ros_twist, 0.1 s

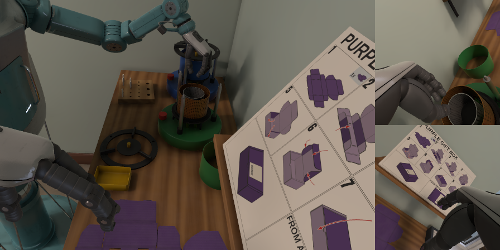R 523 -407 445, 29 0 -96, 96 0 29, 96, tips 15 -12 123, 21 106 124, 4 106 125. L 633 284 271, 1 -1 -100, -95 32 -1, 15, tips 15 -26 124, 23 -57 125, 7 -56 124. Base. Camera 654 -555 710, -3 78 -63, 99 12 10

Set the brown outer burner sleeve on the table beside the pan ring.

right_twist: {linear: {x: 0.000, y: 0.000, z: 0.000}, angular: {x: 0.00, y: 0.00, z: 0.00}}
right_gripper: {position: 0.096}
right_thumb: {thumb_x: 0.000, thumb_y: 0.000, thumb_z: 0.000}
right_index: {index_x: 0.000, index_y: 0.000, index_z: 0.000}
right_middle: {middle_x: 0.000, middle_y: 0.000, middle_z: 0.000}
left_twist: {linear: {x: -0.001, y: 0.019, z: -0.005}, angular: {x: 0.00, y: 0.00, z: 0.00}}
left_gripper: {position: 0.015}
left_thumb: {thumb_x: 0.000, thumb_y: 0.000, thumb_z: 0.000}
left_index: {index_x: 0.000, index_y: 0.000, index_z: 0.000}
left_middle: {middle_x: 0.000, middle_y: 0.000, middle_z: 0.000}
cmd_vel: {linear: {x: 0.000, y: 0.000}, angular: {z: 0.00}}
